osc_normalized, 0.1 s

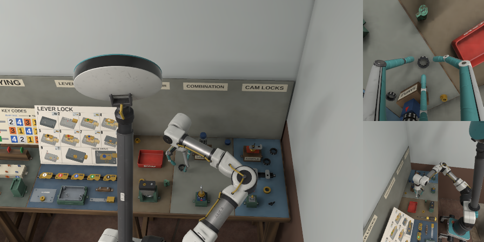R 653 -78 31, -1 0 -100, 82 58 0, 59, tips 0 -36 200, 31 18 199, -31 18 200. Base. Camera -489 -403 1668, 64 18 -74, 23 -97 -3

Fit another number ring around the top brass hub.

[0.000, 0.000, 0.000, 0.000, 0.000, 0.000, 0.32, 0.000, 0.000, 0.000, 0.000, 0.000, 0.000, 0.000, 0.000, 0.000, 0.000, 0.000, 0.000]
